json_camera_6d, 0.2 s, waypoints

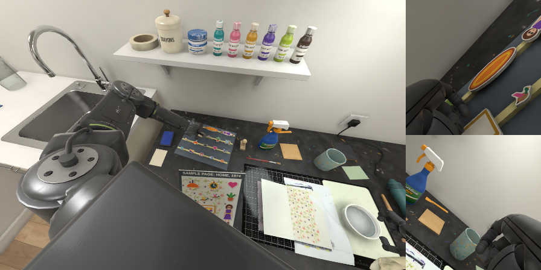R 493 261 379, 7 32 94, 24 -92 30, 22, tips 14 15 90, 14 63 92, 6 37 62, -8 34 55, -18 33 50. L -21 -5 838, 0 58 81, -34 77 -55, 27, tips 13 -12 91, 13 -66 91, 5 -36 62, -8 -34 56, -18 -33 50. Base. Head 31 54. Camera 695, 0 -58 -81
{"right": {"position": [0.493, 0.261, 0.379], "rotation": [-0.968, -0.204, 0.145, 0.239, -0.925, 0.296], "gripper": 0.022, "thumb": [0.014, 0.015, 0.090], "index": [0.014, 0.063, 0.092], "middle": [0.006, 0.037, 0.062], "ring": [-0.008, 0.034, 0.055], "little": [-0.018, 0.033, 0.050]}, "left": {"position": [-0.021, -0.005, 0.838], "rotation": [0.942, 0.275, -0.195, -0.337, 0.767, -0.547], "gripper": 0.027, "thumb": [0.013, -0.012, 0.091], "index": [0.013, -0.066, 0.091], "middle": [0.005, -0.036, 0.062], "ring": [-0.008, -0.034, 0.056], "little": [-0.018, -0.033, 0.050]}, "base": [0.000, 0.000, 0.000], "head": [0.549, 0.950]}

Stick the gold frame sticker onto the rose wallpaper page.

{"right": {"position": [0.493, 0.261, 0.379], "rotation": [-0.968, -0.204, 0.144, 0.239, -0.925, 0.295], "gripper": 0.023, "thumb": [0.014, 0.015, 0.090], "index": [0.014, 0.063, 0.092], "middle": [0.006, 0.037, 0.062], "ring": [-0.008, 0.034, 0.055], "little": [-0.018, 0.033, 0.050]}, "left": {"position": [-0.021, -0.004, 0.840], "rotation": [0.941, 0.275, -0.195, -0.337, 0.767, -0.546], "gripper": 0.027, "thumb": [0.013, -0.013, 0.091], "index": [0.013, -0.066, 0.091], "middle": [0.005, -0.036, 0.062], "ring": [-0.008, -0.033, 0.055], "little": [-0.018, -0.033, 0.050]}, "base": [0.000, 0.000, 0.000], "head": [0.548, 0.949]}
